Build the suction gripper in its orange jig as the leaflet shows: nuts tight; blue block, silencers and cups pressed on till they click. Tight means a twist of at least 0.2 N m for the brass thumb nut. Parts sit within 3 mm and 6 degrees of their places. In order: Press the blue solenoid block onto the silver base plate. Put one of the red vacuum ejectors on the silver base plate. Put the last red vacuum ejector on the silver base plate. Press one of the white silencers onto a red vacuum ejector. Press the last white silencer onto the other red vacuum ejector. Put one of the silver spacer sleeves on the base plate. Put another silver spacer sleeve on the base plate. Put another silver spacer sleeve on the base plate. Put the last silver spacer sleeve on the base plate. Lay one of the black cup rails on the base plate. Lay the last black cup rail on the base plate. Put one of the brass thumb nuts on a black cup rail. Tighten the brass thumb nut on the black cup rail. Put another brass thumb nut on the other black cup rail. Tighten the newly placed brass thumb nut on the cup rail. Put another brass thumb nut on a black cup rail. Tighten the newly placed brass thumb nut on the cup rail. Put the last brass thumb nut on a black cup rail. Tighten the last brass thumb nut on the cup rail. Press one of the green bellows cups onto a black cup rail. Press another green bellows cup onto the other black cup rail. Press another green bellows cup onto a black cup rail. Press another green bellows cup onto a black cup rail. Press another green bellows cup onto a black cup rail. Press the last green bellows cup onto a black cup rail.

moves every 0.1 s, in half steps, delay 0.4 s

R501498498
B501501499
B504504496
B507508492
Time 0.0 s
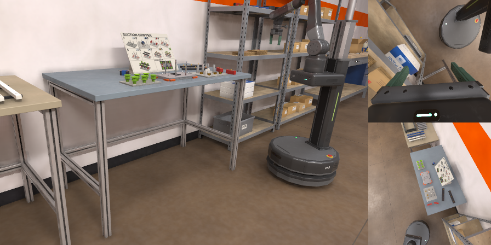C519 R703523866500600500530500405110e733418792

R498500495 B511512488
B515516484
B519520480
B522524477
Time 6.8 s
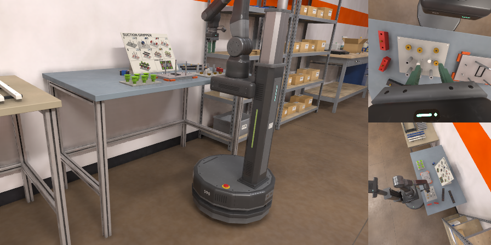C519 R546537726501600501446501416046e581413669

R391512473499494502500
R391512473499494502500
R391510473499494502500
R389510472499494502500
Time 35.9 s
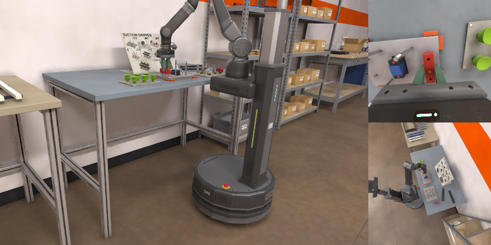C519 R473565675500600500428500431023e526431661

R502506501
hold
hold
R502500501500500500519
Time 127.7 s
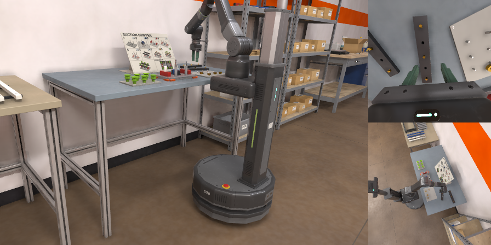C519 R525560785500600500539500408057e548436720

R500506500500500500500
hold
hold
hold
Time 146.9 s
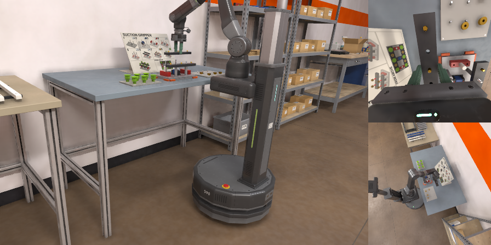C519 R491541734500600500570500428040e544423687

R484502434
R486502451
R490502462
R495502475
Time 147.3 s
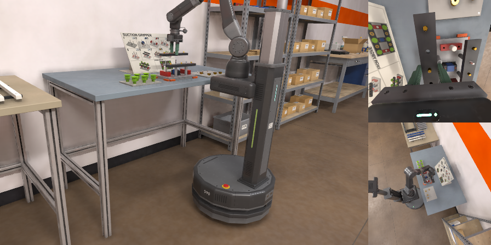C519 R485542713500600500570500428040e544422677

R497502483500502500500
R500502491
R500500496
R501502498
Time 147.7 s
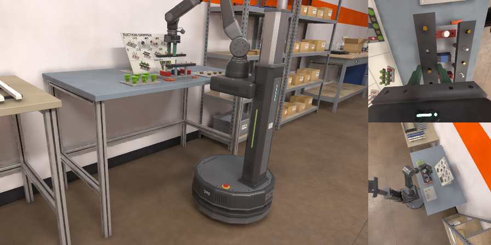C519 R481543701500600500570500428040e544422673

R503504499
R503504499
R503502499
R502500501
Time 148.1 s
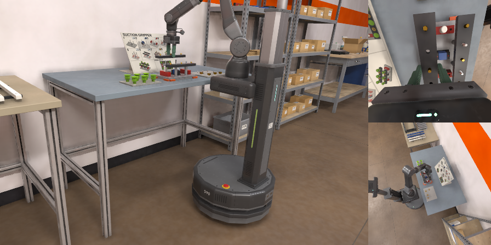C519 R481544699500600500569500428040e543422672

hold
hold
hold
hold
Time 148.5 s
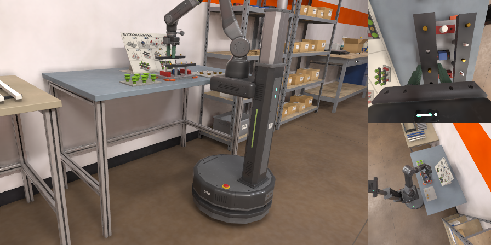C519 R481546698500600500569500428040e542422672

hold
R505498503
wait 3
R503498499
R503504499
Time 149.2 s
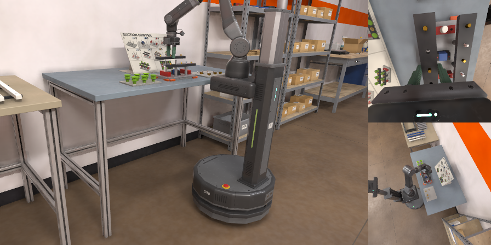C519 R481546699500600500569500428040e542422672

R503508499
R502508501
R503508499
R504508500
R503508499
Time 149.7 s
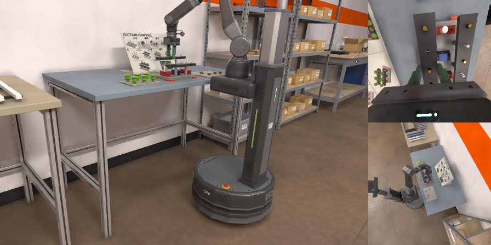C519 R481547699500600500569500428040e541423672

R502508501
R502508501
R504508500
R503508499
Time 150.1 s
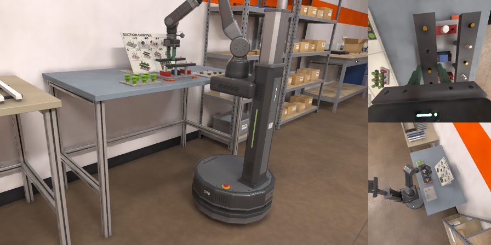C519 R481549699500600500569500428040e539423673

R503508499
R502508501
R502508501
R503508499
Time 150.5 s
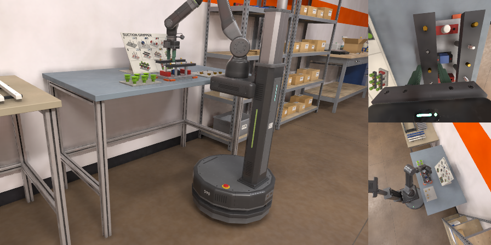C519 R481552699500600500569500428040e538424673

R503506499
R503502499499498502500
hold
R502498501500500500500
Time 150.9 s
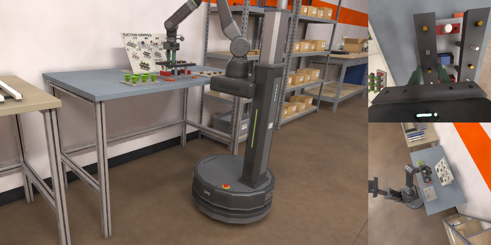C519 R481554699500600500569500428040e536425673

hold
R503500499500500500511
hold
hold
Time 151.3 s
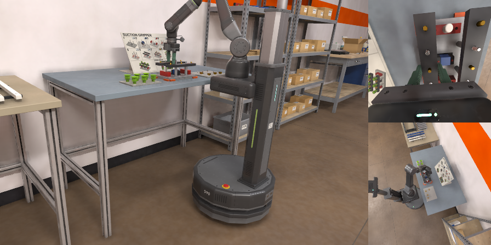C519 R481555699500600500570500428040e535426673

hold
hold
hold
R502496501
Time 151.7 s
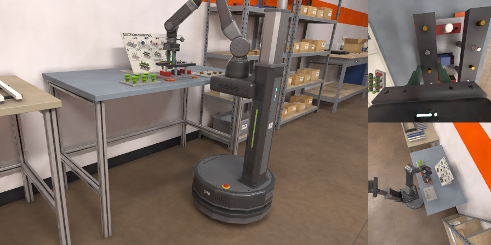C519 R481555699500600500570500428040e535426673

R502478501
R504458502
R514456507500504500500
R527466513500510500500
R547480523500516500500
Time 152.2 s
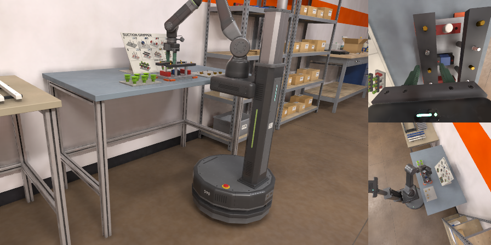C519 R481555699500600500570500428051e535426673

R564490534500522500500
R581498545500528500500
R593504551500532500500
R598510553500534500500
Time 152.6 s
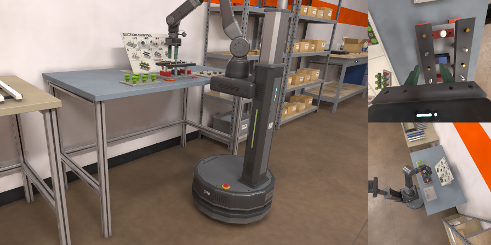C519 R485547701500600500566500425051e542422673

R598514553500534500500
R595518552500532500500
R590522549501532498500
R577526543501528498500
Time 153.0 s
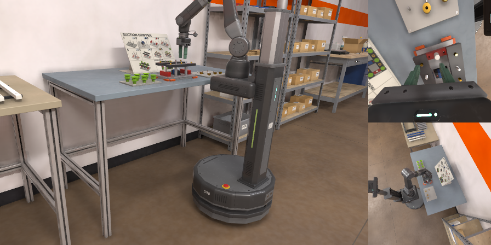C519 R503547711500600500548500412051e552419676

R565532535503522499500
R551538528503518499500
R540542522501514498500
R528544516501510498500
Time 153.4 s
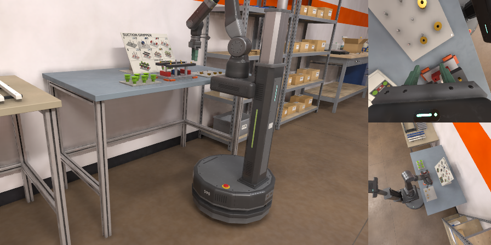C519 R522551722499600499525499403051e558418681

R518542509
R511532505500502500500
R505522503500502500500
R503512499
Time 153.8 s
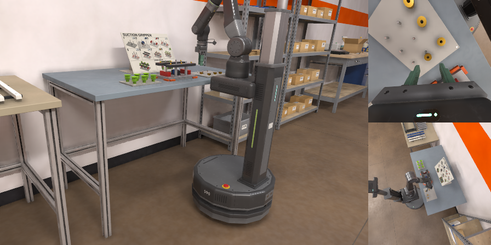C519 R533560728500600500513500401051e556420688

R501504498
hold
hold
hold
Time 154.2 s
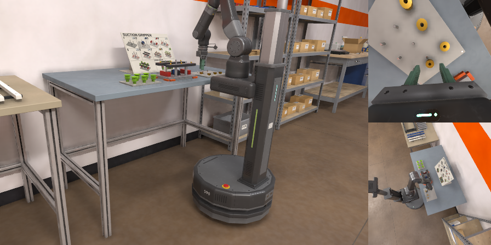C519 R535566729500600500511500401051e550423694

hold
hold
R499500497
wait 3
R501516498500500500489
R501532498
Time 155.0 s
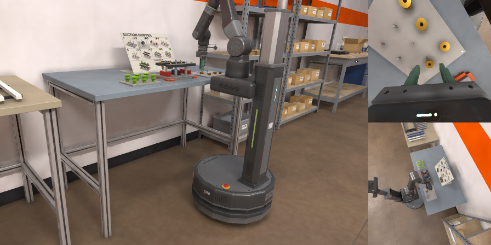C519 R534567728500600500511500401051e550423695

R500532500
R500522500
R501510498
hold
hold
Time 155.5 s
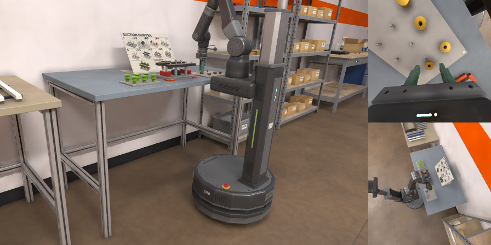C519 R534570728500600500511500401047e546425697

hold
hold
hold
R503500499502500501460
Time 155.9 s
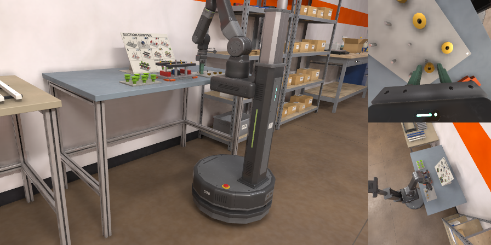C519 R534573728500600500511500401040e544427699

hold
hold
hold
hold
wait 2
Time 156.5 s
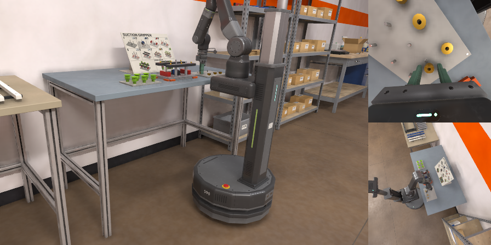C519 R534573728500600500511500401036e544427699

hold
R500472500
R498446499
R491432491500492500500
R480430486500482500500
R464434478498468499500
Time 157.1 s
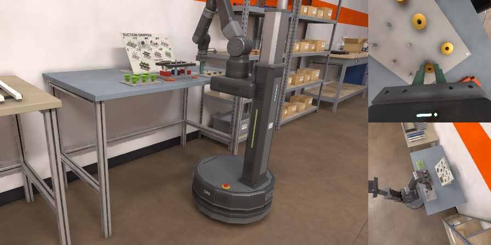C519 R534573728500600500511500401024e544427699

R449442468498456499500
R434452458500444500500
R426460452499436502500
R419470451499432502500
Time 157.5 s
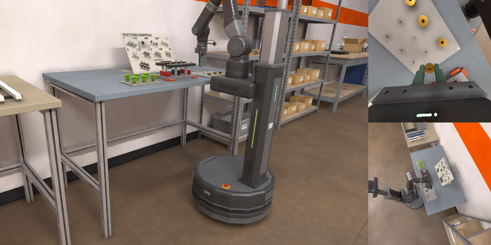C519 R531558726500600501520501402024e555420689

R419478451500432500500
R419484451498432499500
R421488452497432501500
R421492452499432502500
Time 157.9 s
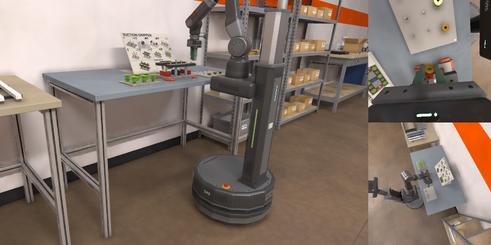C519 R516548717500600500560500420024e559417679

R422494450499434502500
R425496454499436502500
R431498459499440502500
R440498463500448500500
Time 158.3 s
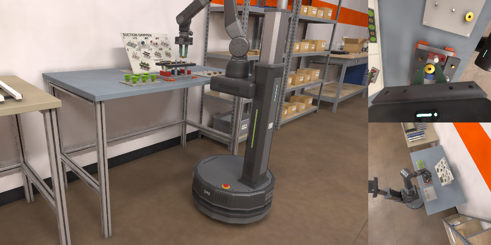C519 R499545707500600500592500460024e553418675

R449498468500456500500
R461498474499466502500
R473496482499476502500
R481496488500482500500
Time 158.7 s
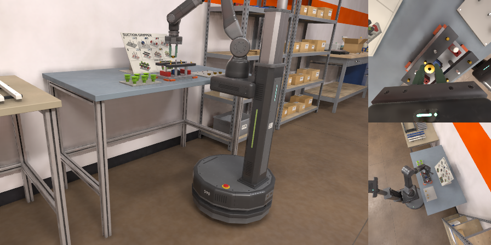C519 R483544697500600500600500506024e545421671

R488498492500488500500
R496500496499494502500
R501500498
R502502501
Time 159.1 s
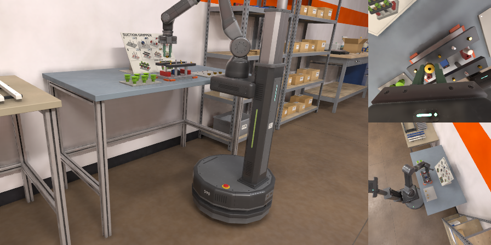C519 R474544692500600500596500529024e540423669

R502506501500500500500
R502506501
R503504499
hold
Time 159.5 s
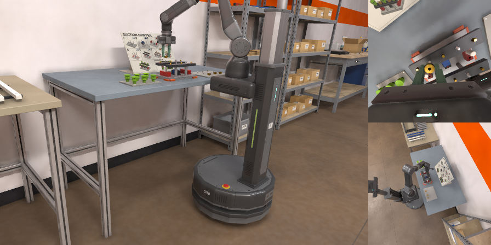C519 R473544691500600500594500533024e539424669

R502500501
hold
hold
hold
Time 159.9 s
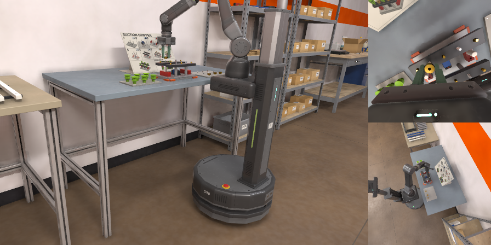C519 R473546691500600500594500534024e538424669

hold
hold
R504498500
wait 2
R502498501
hold
R502500501
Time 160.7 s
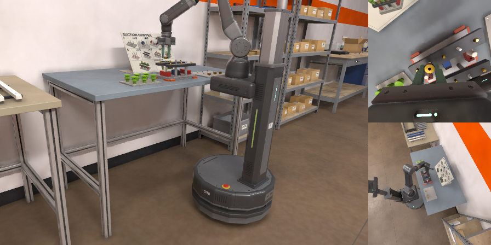C519 R473546691500600500594500533024e537424669

R502504501
R502506501
R503508499
R503510499
R502510501
R502510501500498500500
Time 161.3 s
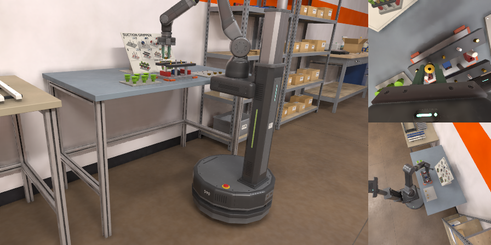C519 R473547691500600500594500533024e537424669

R502510501
R503508499500500500500
hold
hold
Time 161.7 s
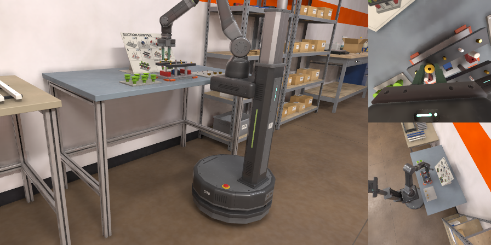C519 R473549691500600500594500534024e536425669

R502500501500550500500
R502500501500600500500
R502500501500618500500
R502500501500618500500
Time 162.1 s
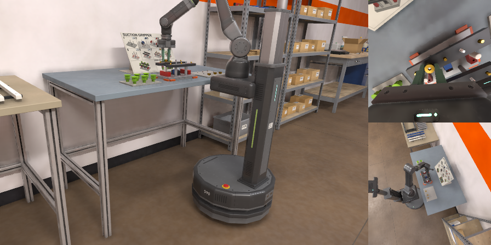C519 R473550691500600500594500534024e534426669

R502502501500618500500
R502502501500620500500
R502502501500620500500
R502502501500618500500
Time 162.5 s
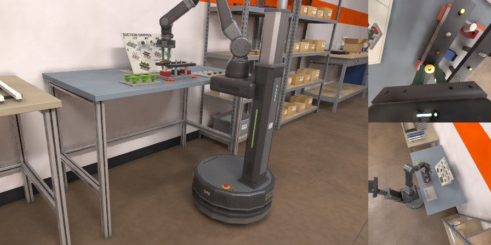C519 R473550691500600500594500466024e534426669

R504500502500618500500
R504500502500620500500
R504500502500620500500
R504500500500618500500
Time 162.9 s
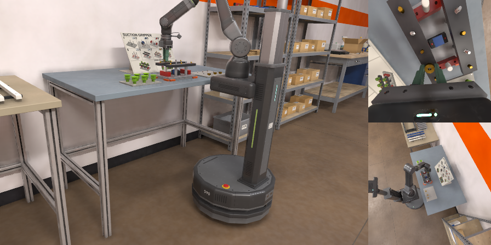C519 R473550691500600500532500405024e534426669

R504500500500618500500
R504500500500620500500
R503500499500620500500
R503500499500618500500
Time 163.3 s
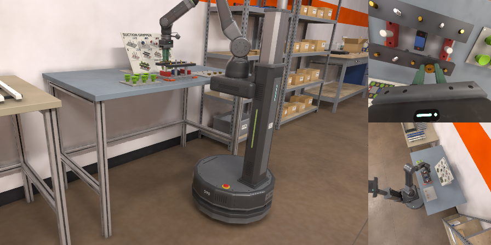C519 R473550691500600500446500416024e534426669

R503500499499618502500
R503500499499620502500
R503500499500620500500
R503500499500618500500
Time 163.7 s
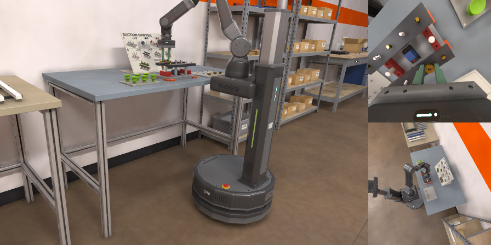C519 R473550691500600500401500490024e534426669

R503500499500618500500
R503500499500612500500
R503500499500570500500
R502500501500524500500
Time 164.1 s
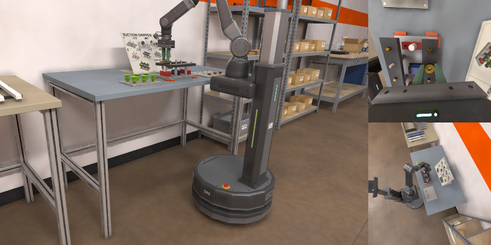C519 R473550691500600500430500571024e534426669

R502500501500504500500
hold
R503502499500500500510
R503502499500500500508
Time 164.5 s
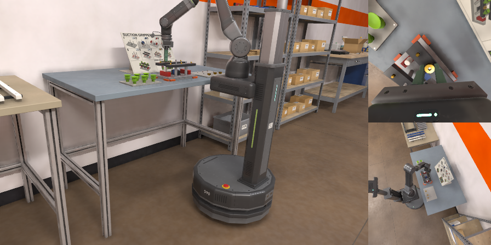C519 R473550691501600500486500599024e534426669

hold
hold
R502500501
hold
R502498501499492502500
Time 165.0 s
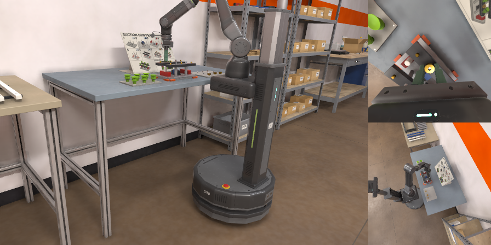C519 R473550691501600500487500599025e534426669

R502498501499454502500
R503498499500412500500
R503498499500392500500
R502498501500390500500
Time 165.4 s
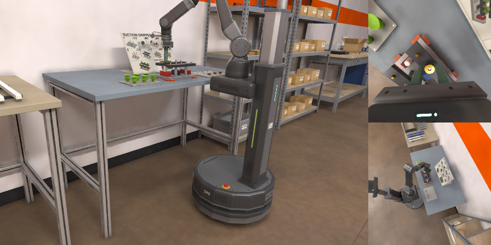C519 R473551691501600500486500599032e534426669

R502498501500390500500
R502498501500390500500
R503498499500390500500
R502498501500390500500
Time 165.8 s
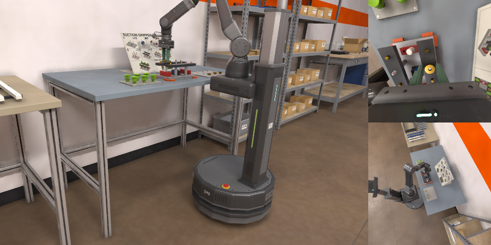C519 R473551691500600500429500571032e534426669

R502500501500388500500
R502500501500388500500
R504498500500390500500
R504498500500390500500
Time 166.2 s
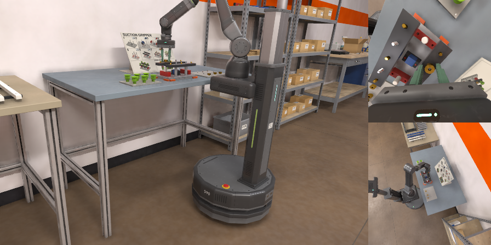C519 R473551691500600500400500496032e534426669

R503498499500390500500
R502498501500390500500
R502498501500390500500
R502498501500390500500
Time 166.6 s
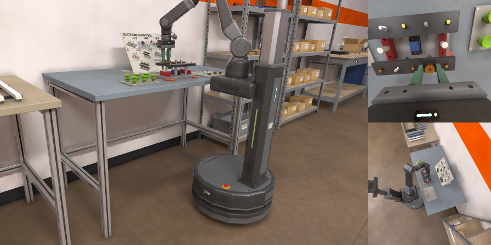C519 R473551691500600500436500423032e534426669

R503498499500390500500
R503500499500388500500
R502500501500388500500
R502498501500390500500
